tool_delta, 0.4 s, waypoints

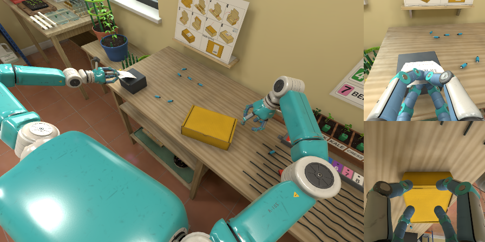R 303 583 455, -23 97 10, -91 -18 -38, 52, tips 0 -33 123, 33 0 123, 0 33 123, -32 0 123. L -329 602 773, 73 34 59, 63 -67 -40, 0, tips 0 5 122, 6 0 122, 0 -5 122, -6 0 122. Base. Camera 733, 2 79 61, 100 -3 0

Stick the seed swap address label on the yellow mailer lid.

R500500500500500500501t500499500i500500500m500500500r500500500 L513538468500502500500t500473477i463500460m501537463r535500463
